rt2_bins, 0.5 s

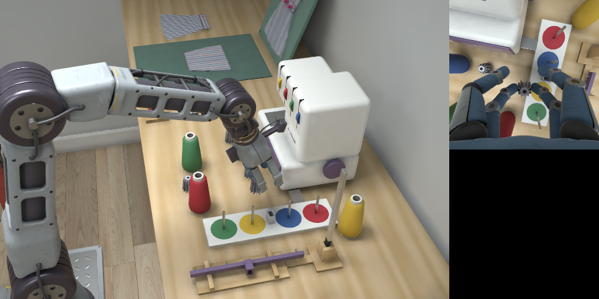R 826 110 104, 32 7 -94, 21 -98 0, 46, tips 18 -32 147, 18 31 147, -18 20 150, -18 -19 150. Camera 560 -707 944, 16 73 -66, 98 -21 -1

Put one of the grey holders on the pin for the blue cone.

0 172 88 141 127 127 106 162 128 128 128 128 128 128 128 128 128 128 128 128
